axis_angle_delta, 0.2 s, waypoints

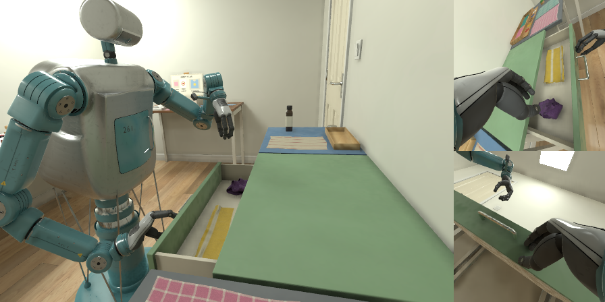R 357 -160 692, 84 45 -30, 26 15 95, 25, tips 15 26 124, 21 67 125, 4 65 124. L 440 144 902, 0 0 -100, -64 76 0, 25, tips 15 -27 124, 21 -67 125, 4 -67 125. Base. Camera 685 -750 1132, -24 92 -30, 97 24 -6

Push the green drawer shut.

right position: 4.0 -0.1 -0.1; rotation: 0.11 0.86 -0.50 0.4; gripper: 2.7; thumb: 0.0 0.1 0.0; middle: -0.1 0.5 0.3
left position: 0.0 0.0 0.0; thumb: 0.0 0.0 0.0; index: 0.0 0.0 0.0; middle: 0.0 0.0 0.0
base: 0.0 0.0 0.0
